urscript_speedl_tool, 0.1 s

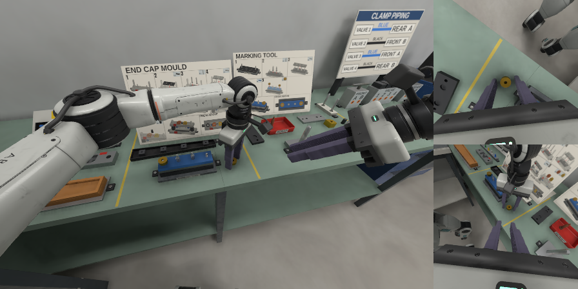R 200 270 250, -59 74 32, 47 0 88, 25. L 59 413 342, 0 100 0, -57 0 -82, 50. Base. Head 2 44. Camera 428, 0 70 72, 100 0 0

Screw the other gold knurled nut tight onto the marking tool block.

speedl(in_tool([0.000, 0.000, 0.000, 0.00, 0.00, 0.00]), a=5) # right
rq_move(204) # right
speedl(in_tool([0.000, 0.000, 0.000, 0.00, 0.00, 0.00]), a=5) # left
rq_move(222) # left
set_base([0.000, 0.000, 0.00])
set_head([0.00, 0.00])
